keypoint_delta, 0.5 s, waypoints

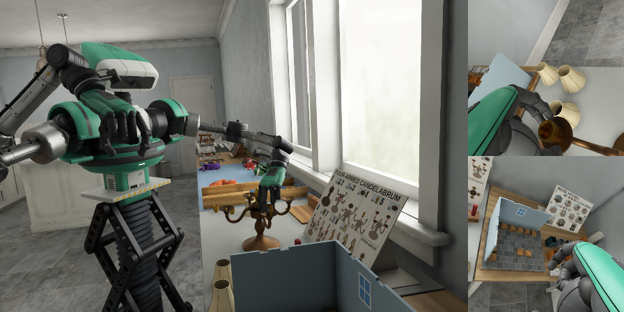R -227 74 612, 0 100 1, 93 1 -38, 40, tips 15 9 117, 15 85 118, 6 43 74, -10 40 66, -22 39 59. L 92 341 986, 0 100 1, 56 -1 83, 37, tips 15 -21 124, 24 -72 126, 7 -73 126, -10 -41 65, -22 -40 59. Base. Camera 538, -1 16 99, 100 8 0

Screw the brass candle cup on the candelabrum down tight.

R500500499495500503503501499t500500500i500499500m500501500r500500500l500500500 L499499501452501501545500494t500500501m500500500r500500501l500500500 B500500500
